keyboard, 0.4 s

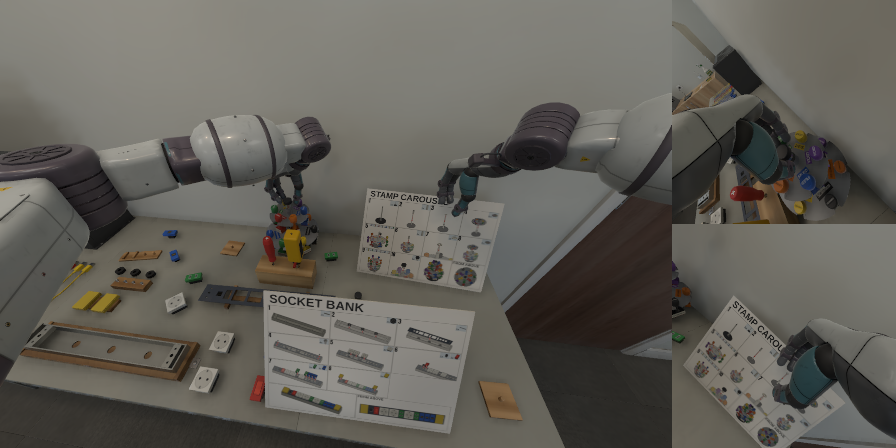R 317 371 492, 0 100 -1, -8 1 100, 35, tips 21 30 153, 34 86 155, 9 86 155. L -162 442 619, 1 100 2, 94 0 -34, 34, tips 21 -30 153, 33 -85 154, 9 -85 155. Base. Head 0 42. Camera 1459, 0 67 74, 100 0 0

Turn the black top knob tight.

L> x4 thumb 0 -4 0 index -1 4 0 middle 1 4 0
